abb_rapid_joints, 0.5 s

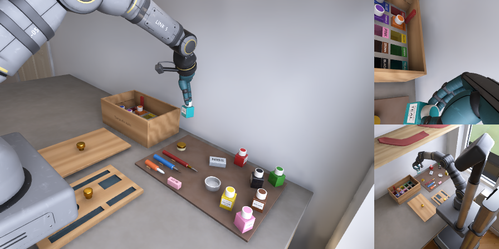R joints 1 42 1 75 14 36 -53, 627 22 176, 0 -27 -96, 77 61 -17, 17, tips 13 24 104, 18 53 105, 4 54 106. Torso joints 574. Base. Camera 47 -443 472, 70 55 -46, 65 -75 9
MoveAbsJ [1.2,42.1,1.5,74.7,13.6,35.8,-52.8], vmax, fine, tool0;
g_MoveTo 17.0;
Set_thumb [12.9,24.2,104.4];
Set_index [17.8,53.2,105.3];
Set_middle [3.5,54.4,105.6];
Set_torso [574.2];
Set_base [0.0,0.0,0.0];

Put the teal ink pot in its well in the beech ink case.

MoveAbsJ [-3.9,45.2,6.0,65.1,14.1,44.7,-63.2], vmax, fine, tool0;
g_MoveTo 2.0;
Set_thumb [13.9,37.4,100.5];
Set_index [17.2,45.3,103.0];
Set_middle [4.1,48.8,103.4];
Set_torso [573.4];
Set_base [0.1,0.0,0.0];
